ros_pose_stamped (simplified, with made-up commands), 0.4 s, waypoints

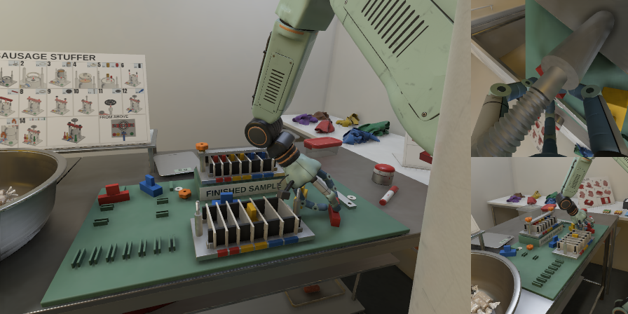R 324 -153 912, -41 -56 -72, 91 -25 -33, 31, tips 0 -28 146, 13 8 142, -24 15 146. Base. Camera -62 267 1225, 86 -36 -35, -38 -92 2
pose: {position: {x: 0.3241, y: -0.1527, z: 0.9116}, orientation: {x: 0.702, y: 0.605, z: -0.367, w: 0.085}}
gripper: {position: 0.0311}
thumb: {thumb_x: 0.0000, thumb_y: -0.0275, thumb_z: 0.1464}
index: {index_x: 0.0131, index_y: 0.0075, index_z: 0.1417}
middle: {middle_x: -0.0237, middle_y: 0.0149, middle_z: 0.1465}
base: {forward: 0.0000, left: 0.0000, turn_left: 0.000}

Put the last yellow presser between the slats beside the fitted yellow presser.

pose: {position: {x: 0.3247, y: -0.1515, z: 0.9126}, orientation: {x: 0.702, y: 0.605, z: -0.367, w: 0.085}}
gripper: {position: 0.0414}
thumb: {thumb_x: 0.0000, thumb_y: -0.0288, thumb_z: 0.1463}
index: {index_x: 0.0233, index_y: 0.0132, index_z: 0.1458}
middle: {middle_x: -0.0251, middle_y: 0.0154, middle_z: 0.1465}
base: {forward: -0.0001, left: -0.0002, turn_left: 0.000}
